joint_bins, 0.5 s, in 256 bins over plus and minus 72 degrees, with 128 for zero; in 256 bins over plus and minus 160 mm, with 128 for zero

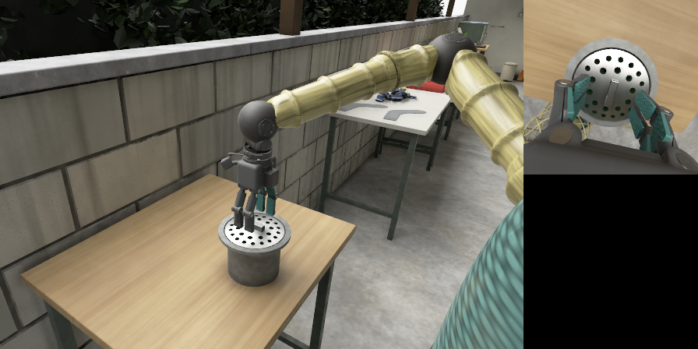R joints 120 43 62 117 -74 -74 58, 645 -138 162, 0 0 -100, 16 -99 0, 76. Torso joints 559. Camera 162 380 622, 60 -67 -44, -73 -68 4

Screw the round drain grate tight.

138 130 134 130 139 119 129 255 129
